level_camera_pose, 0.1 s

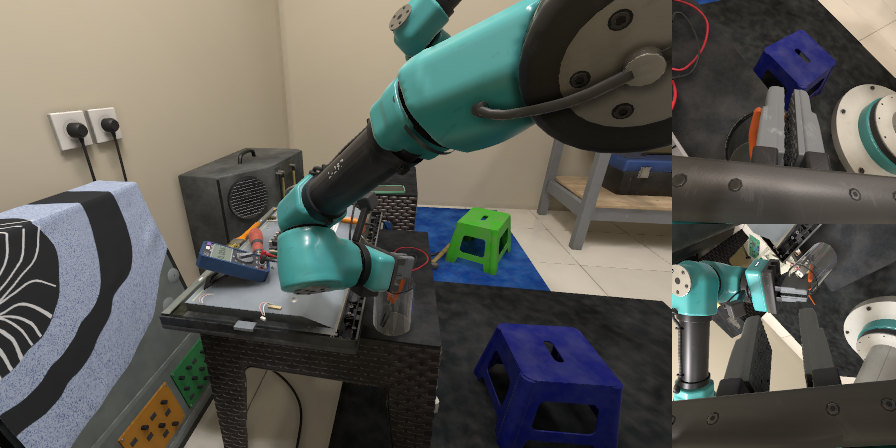R 123 112 646, -39 80 -46, 63 60 49, 26. L 107 295 486, 79 35 50, 56 -11 -82, 5. Camera 413, -1 40 92, 100 2 0
R531528411461580454563560549026 L527574372579535550556489418005

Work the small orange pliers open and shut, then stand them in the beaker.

L527573372579535550556489418020
